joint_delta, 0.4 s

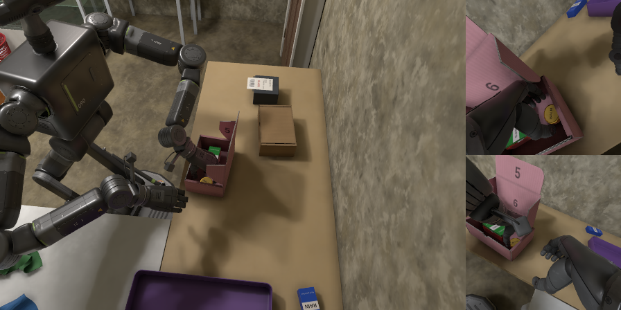R joints 43 64 -52 123 60 -53 46, 416 -182 130, -8 34 -94, 96 26 2, 49, tips 15 15 124, 21 79 125, 4 79 125, -13 80 122, -27 82 109. L joints 77 11 -101 94 37 -81 99, 477 -35 53, 0 0 -100, -99 -10 0, 59, tips 15 -9 125, 21 -83 126, 4 -83 126, -12 -78 122, -27 -83 110. Torso joints 321. Base. Camera 743 -601 1053, -16 56 -81, 96 29 1

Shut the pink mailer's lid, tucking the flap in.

R451496517493513572582501t500499500i500500500m500501500r500500500l500501500 L553543546690560364553537t500521498i500480500m500476499r500471500l499480493 B500500500
